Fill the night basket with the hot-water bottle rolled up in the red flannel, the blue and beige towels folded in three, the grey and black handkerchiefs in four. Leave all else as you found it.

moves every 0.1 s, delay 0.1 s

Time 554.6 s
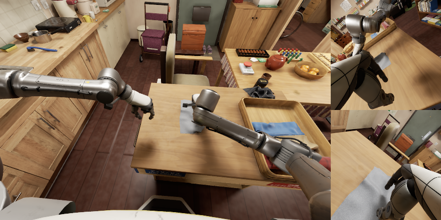C552 R539650369500600501506499600033t513517634i516584635m507547580r489544571e607614288 L475631342500600500400500499018t515473634i516425636m507454580r489456571e374554309

R500500499
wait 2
R500501499
R500502499
R501503499
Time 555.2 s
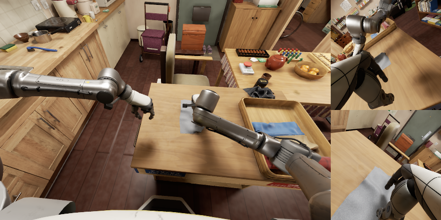C552 R539651369500600501506499600033t513517634i516584635m507547580r489544571e607615288 L475631342500600500400500499018t515473634i516425636m507454580r489456571e374554309

R501505499
R500506499
R500507499501500500500
R500507499
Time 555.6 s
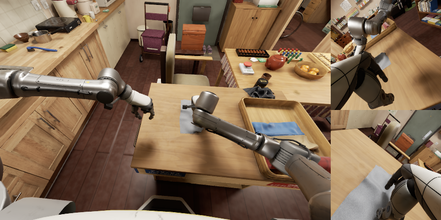C552 R539653369500600501506499600033t513517634i516584635m507547580r489544571e606616287 L475631342500600500400500499018t515473634i516425636m507454580r489456571e374554309

R500506499
R500505498
R500504498
R500503499
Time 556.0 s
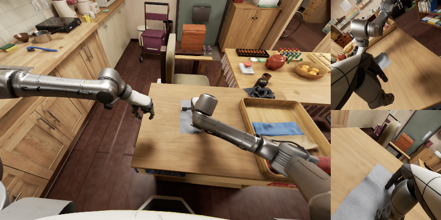C552 R539656368500600502506498600033t513517634i516584635m507547580r489544571e606617286 L475631342500600500400500499018t515473634i516425636m507454580r489456571e374554309

R501502499
R501501499
hold
hold
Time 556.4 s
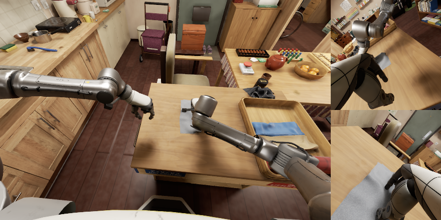C552 R539657368500600502506498600033t513517634i516584635m507547580r489544571e606617286 L475631342500600500400500499018t515473634i516425636m507454580r489456571e374554309

hold
Rt501505500i500496500
R500501499t501506500i500495500
Ri500495500
R500502499t501505500i500495500
Ri500495500
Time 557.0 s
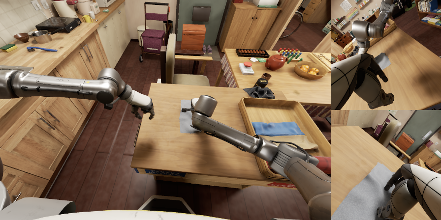C552 R539657369500600502506498600027t514521634i516579636m507547580r489544571e606617286 L475631342500600500400500499018t515473634i516425636m507454580r489456571e374554309

Ri500495500
Rt501505500i500494500
Ri500495500
R501503500t501506500i500494500
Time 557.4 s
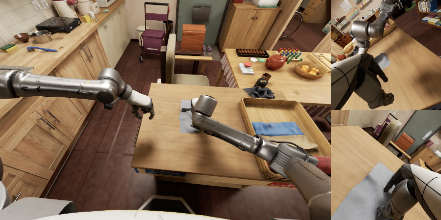C552 R539657369500600502506498600022t514522634i517573636m507547580r489544571e606617286 L475631342500600500400500499018t515473634i516425636m507454580r489456571e374555309

Rt501506500i500494500
Rt501506500i500494500
R500502499t501507500i500494500
Rt501507500i500494500
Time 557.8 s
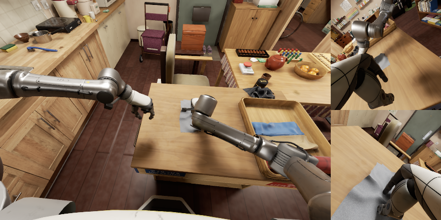C552 R539657369500600501506499600015t514525635i517566636m507547580r489544571e606617287 L475631342500600500400500499018t515473634i516425636m507454580r489456571e374555309

Rt501507500i501493500
Rt501508499i501493499
R501503499t501508499i501493499
Rt501508499i501494499
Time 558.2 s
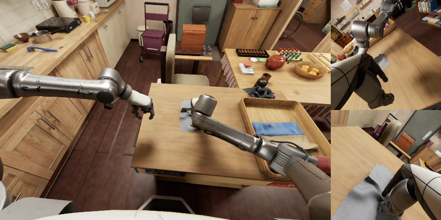C552 R539657369500600502506498600005t515532635i518559636m507547580r489544571e606617286 L475631342500600500400500499018t515473634i516425636m507454580r489456571e374555309

Rt501502500i501494499
Rt500502500i500496499
Rt502516495i503486494m500500499r500500499
Rt503530488i505473486m500500496r500500497
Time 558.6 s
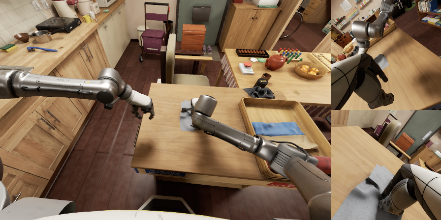C552 R539657369500600502506498600000t516534635i518553635m507547580r489544571e606617286 L475631342500600500400500499018t515473634i516425636m507454580r489456571e374555309

Rt505539482i507466479
Rt505537482m500500497r500500497
Rt505537482m500500497r500500497
Rt505538482i507466478m500500497r500500497
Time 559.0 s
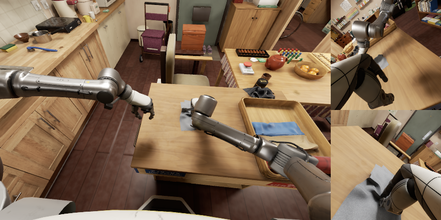C552 R539657369500600502506498600000t516538634i519551634m507547576r489544567e606617286 L475631342500600500400500499018t515473634i516425636m507454580r489456571e374554309

Rt505538482m500500497r500500497
Rt505538482m500500497r500501497
R500503499t505538482m500500497r500501497
Rt505538482m500500497
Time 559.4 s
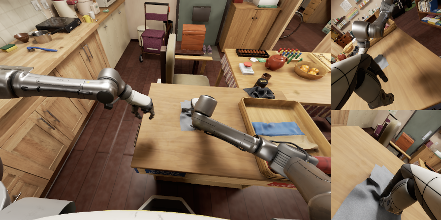C552 R539657369500600502506498600000t517538634i519551634m507547572r489544563e606618286 L475631342500600500400500499018t515473634i516425636m507454580r489456571e374555309

Rt505538482m500501497r500501498
Rt505538482
Rt505538482r500501499
R501502499t505538482m500501499r500501499
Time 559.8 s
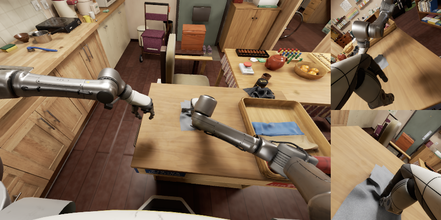C552 R539657369500600502506498600000t517538634i519551634m507549568r489546560e606617286 L475631342500600500400500499018t515473634i516425636m507454580r489456571e374555309

Rt505538482
Rt505538482
R500503499t505538482
Rt505538482
Rt505538482
Rt505538482
Rt505538482
Rt505538482
Rt505538482
Rt505538482
Rt505538482
Rt505538482
Rt505538482
Rt505538482
R501502499t505538482
R501500499t505538482
R500498499t505538482
R500495499t505538482
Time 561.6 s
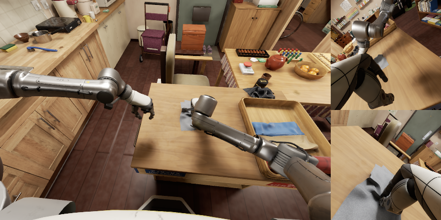C552 R539657369500600502506498600000t517538634i519551634m507549567r489546560e606617286 L475631342500600500400500499018t515473634i516425636m507454580r489456571e374554309

R500492498500500501500t505538482
R501490498t505538482
R501489498t505538482
R500488499t505538481
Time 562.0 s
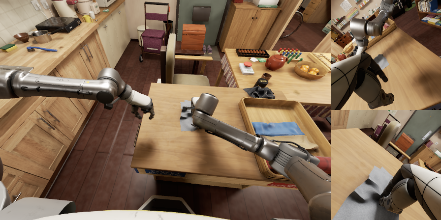C552 R539653368500600502506498600000t517539634i519552635m507549567r489546560e606616286 L475631342500600500400500499018t515473634i516425636m507454580r489456571e374554309

R500488499499500500500t505537481i508464477
R501489500t505537481
R501489500t505537481
R500489499t505537481
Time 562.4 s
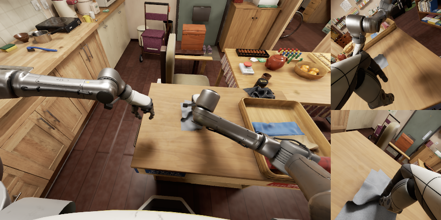C552 R539649368500600501506499600000t517539634i519552635m507549567r489546560e607615288 L475631342500600500400500499018t515473634i516425636m507454580r489456571e374554309

R500490499t505537481
R501492499t505537481
R501494499499500500500t505537481
R500495499t505537481
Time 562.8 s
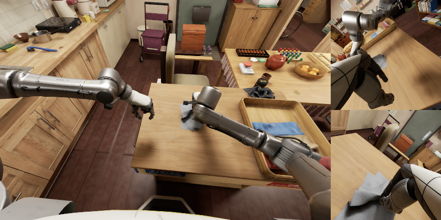C552 R539646368500600500506500600000t517539634i519552635m507549567r489546560e607614289 L475631342500600500400500499018t515473634i516425636m507454580r489456571e374554309

Rt505537481
R500498499t505537481
Rt505537481
Rt505537481
Rt505537481
Rt505537481
Rt505537481
Rt505537481
Rt505537481
Rt505537481
Rt505537481
Rt505537481
Rt505537481
Rt505537481
Rt505537481
Rt505537481
Rt505537481
Rt505537481
Rt505537481
Rt505537481
Rt505537481
Rt505537481
Rt505537481
Rt505537481
Rt505537481
Rt505537481
Rt505537481
Rt505537481
Rt505537481
Rt505537481
Rt505537481
Rt505537481
Rt505537481
Rt505537481
Rt505537481
Rt505537481
Rt505537481
Rt505537481
Rt505537481
Rt505537481
Rt505537481
Rt505537481
Rt505537481
Rt505537481
Rt505537481
Rt505537481
Rt505537481
Rt505537481
Rt505537481
Rt505537481
Rt505537481
Rt505537481
Rt505537481
Rt505537481
Rt505537481
Rt505537481
Rt505537481
Rt505537481
Rt505537481
Rt505537481
Rt505537481
Rt505537481
Rt505537481
Rt505537481
Rt505537481
Rt505537481
Rt505537481
Rt505537481
Rt505537481
Rt505537481
Rt505537481
Rt505537481
Rt505537481
Rt505537481
Rt505537481
Rt505537481
Rt505537481
Rt505537481
Rt505537481
Rt505537481
Rt505537481
Rt505537481
Rt505537481
Rt505537481
Rt505537481
Rt505537481
Rt505537481
Rt505537481
Rt505537481
Rt505537481
Rt505537481
Rt505537481
Rt505537481
Rt505537481
Rt505537481
Rt505537481
Rt505537481
Rt505537481
R501499499t505537481
R503499499t505537481
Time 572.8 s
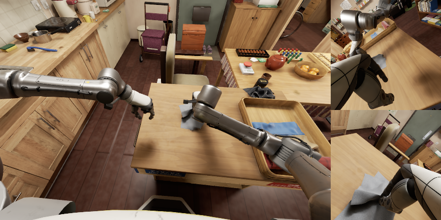C552 R539645368500600500506500600000t517539634i519552635m507549567r489546560e607613290 L475631342500600500400500499018t515473634i516425636m507454580r489456571e374554309

R505499498t505537481
R507499498t505537481
R509499498t505537481
R510500498t505537481
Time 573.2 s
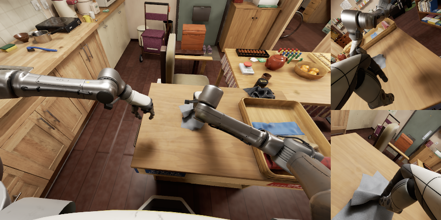C552 R541645368500600500506500600000t517539634i519552635m507549567r489546560e609613288 L475631342500600500400500499018t515473634i516425636m507454580r489456571e374554309

R512500498t505537481e510495497
R513500498t505537481
R513500499t505537481
R513501499t505537481
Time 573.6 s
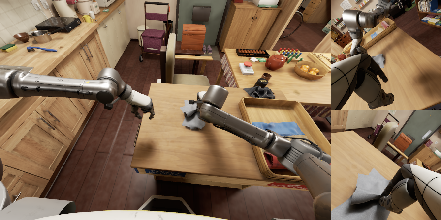C552 R546645368500600500506500600000t517539634i519552635m507549567r489546560e613611286 L475631342500600500400500499018t515473634i516425636m507454580r489456571e374554309

R512502498t505537481
R511504498t505537481
R512505498t505537481
R510507498t505537481
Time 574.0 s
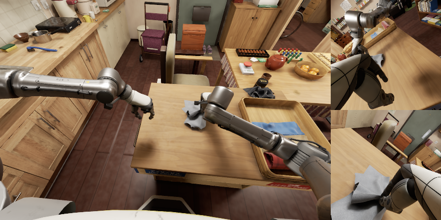C552 R551647368499600500506500600000t517539634i519552635m507549567r489546560e616611283 L475631342500600500400500499018t515473634i516425636m507454580r489456571e374554309

R507509499t505537481
R502510499t505537481
R498510499t505537481
R495510499501499500500t505537481
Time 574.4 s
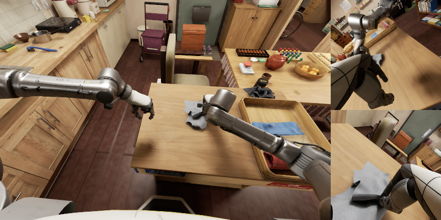C552 R553651367500600500506500600000t517539634i519552635m507549567r489546560e616613281 L475631342500600500400500499018t515473634i516425636m507454580r489456571e373554309

R494509500t505537481
R495507500t505537481
R495505499t505537481
R496503499t505537481
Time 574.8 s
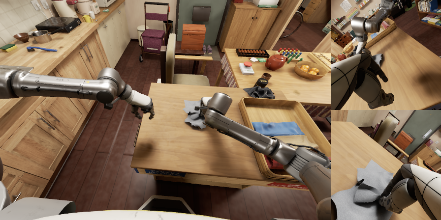C552 R551655368500600500505500600000t517539634i519552635m507549567r489546560e614615281 L475631342500600500400500499018t515473634i516425636m507454580r489456571e374554309

R497502499t505537481
R498501499t505537481
Rt505537481
Rt505537481
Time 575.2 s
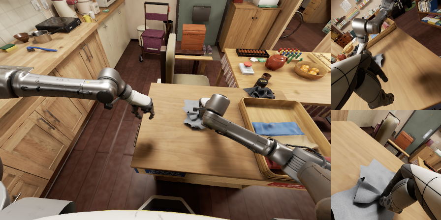C552 R550656368500600501505499600000t517539634i519552635m507549567r489546560e614615281 L475631342500600500400500499018t515473634i516425636m507454580r489456571e374554309

Rt505537481
Rt505536482i508465478
Rt502524490i504479488m500499503r500499503
Rt499498499i500508500m500499506r500499506
Rt497480500i498527501m500498509r500499508
Rt496476500i497530500m500500507r500499506
Rt497481500i498524500m500500503r500499505
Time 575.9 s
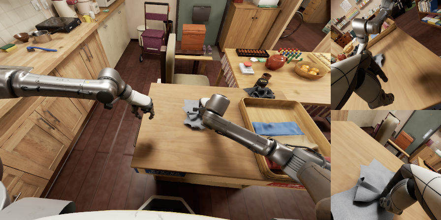C552 R550656368500600501505499600013t515529634i518569636m507547575r489545567e614615281 L475631342500600500400500499018t515473634i516425636m507454580r489456571e374554309

Rt499494500i499509500m500500502r500499503
Ri500501500m500499503
Rm500500503
Ri500499500
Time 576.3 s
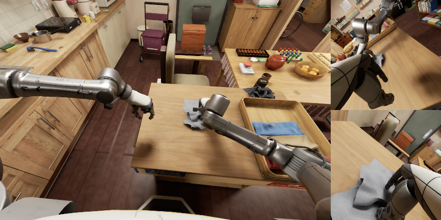C552 R550656368500600501505499600032t513518634i516584635m507547579r489544571e614615281 L475631342500600500400500499018t515473634i516425636m507454580r489456571e374554309

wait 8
R500498499
R500495499
R500491499500501499500
R500486500
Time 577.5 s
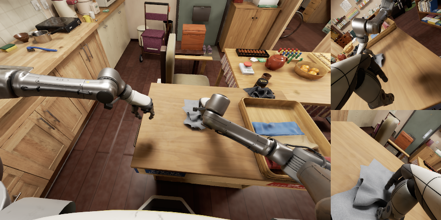C552 R550655368500600501505499600031t513518634i516584635m507547580r489544571e614615281 L475631342500600500400500499018t515473634i516425636m507454580r489456571e374554309

R500483500499500500500e503491509
R501479501499498500500
R501477502500495500500
R502478505500491500500
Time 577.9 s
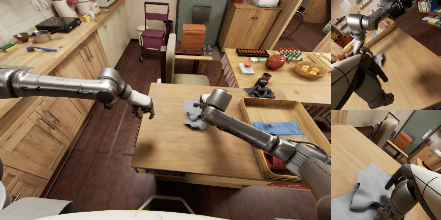C552 R550647368500600500503500600032t513518634i516584635m507547580r489544571e616610285 L475630342500600500400500499018t515473634i516425636m507454580r489456571e374554309

R503483507500488500500
R503486509500487500500
R503490509500486501500
R503492508500487501500
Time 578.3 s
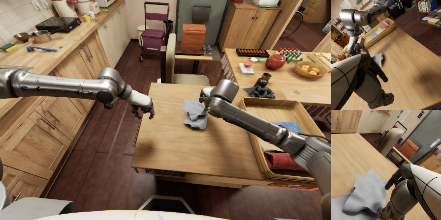C552 R551640372501600500485500599031t513518634i516584635m507547580r489544571e620603287 L475630342500600500400500499018t515473634i516425636m507454580r489456571e374554309

R503494507500488500500
R503495506500490500500
R503496505500492500500
R502498503500493500500
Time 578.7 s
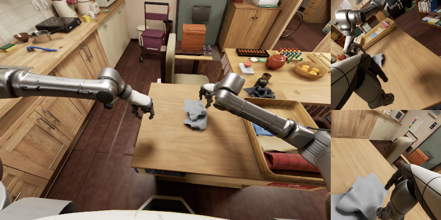C552 R552638375501600500469501595031t513518634i516584635m507547580r489544571e622599289 L475630342500600500400500499018t515473634i516425636m507454580r489456571e373554309

R501499502500495501500
hold
hold
hold
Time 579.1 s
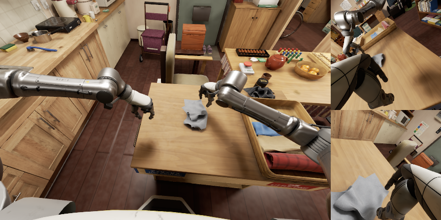C552 R552638376500600499463501593031t513518634i516584635m507547580r489544571e623597289 L475630342500600500400500499018t515473634i516425636m507454580r489456571e373554309

R498499500501497500500t500503500i500497500
R496499501501494500500t501504500i500495500
R494499501500491500500
R493500502500489500500t501504500i500495500
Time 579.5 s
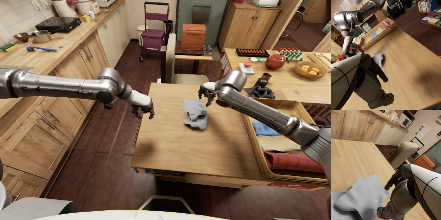C552 R551638377500600500458500591027t514521634i516580635m507547580r489544571e623596290 L475630342500600500400500499018t515473634i516425636m507454580r489456571e373554309

R492501502500486500500i500496500
R490501503501484500500t501503500
R490501503501483500500t500503500i500496500
R490502502500483501500t501512498i501487498m500500497r500500498
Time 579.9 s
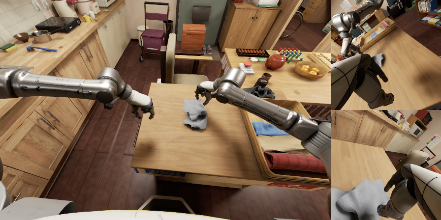C552 R547639378500600501439500579021t514524634i517576635m507547580r489544571e622593293 L475630342500600500400500499018t515473634i516425636m507454580r489456571e373554309

R491502502500483501500t500501500i499500500m500499500r500500501
R491502503500483500500i499504500m500500501r500500501e494488513
R492503503500483500500e493488514
R492503502500484501500
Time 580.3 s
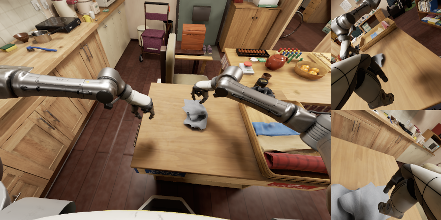C552 R543640380500600501420500561017t515527634i516574635m507547580r489544571e620588298 L475630342500600500400500499018t515473634i516425636m507454580r489456571e373554309

R492503502500484501500
R493504501500483500500
R493505501500483500500
R493506502500483500500
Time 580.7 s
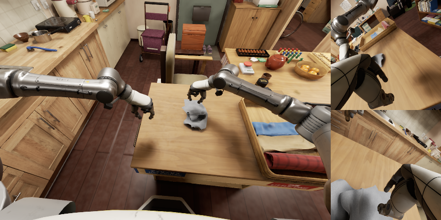C552 R540642381499600500408499538019t515526634i516575635m507547580r489544571e616586303 L475630342500600500400500499018t515473634i516425636m507454580r489456571e373554308

R494507502500483500500
R494507501500483500500
R494507501501484500500
R494507501501485500500
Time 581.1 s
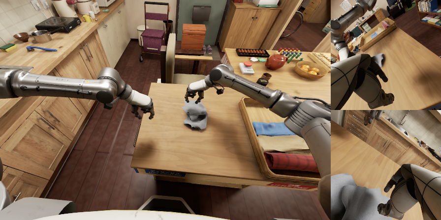C552 R537646382499600500401499514019t515526634i516575635m507547580r489544571e609586308 L475630342500600500400500499018t515473634i516425636m507454580r489456571e373554308

R495507500500487500500
R497505500500489500500
R498503500500492500500
R498502499500495500500
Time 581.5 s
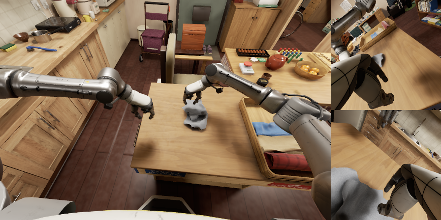C552 R535649382499600501400499495019t515526634i516575635m507547580r489544571e603587312 L475630342500600500400500499018t515473634i516425636m507454580r489456571e374554308

R500501499500497500500
hold
hold
hold
